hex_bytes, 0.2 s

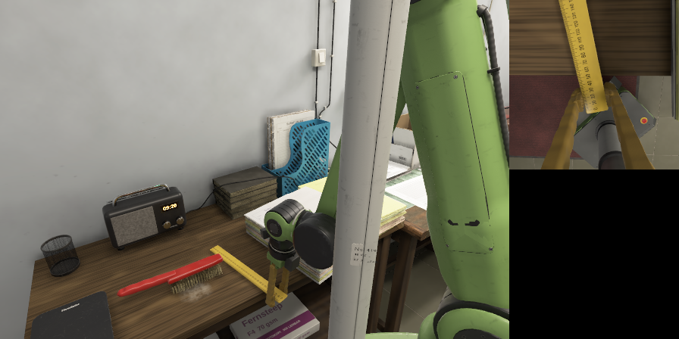R 28 631 603, -9 99 9, 74 1 67, 31. Camera 632, -2 40 92, 100 5 0

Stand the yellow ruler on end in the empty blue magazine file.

82280170F800800800FFA
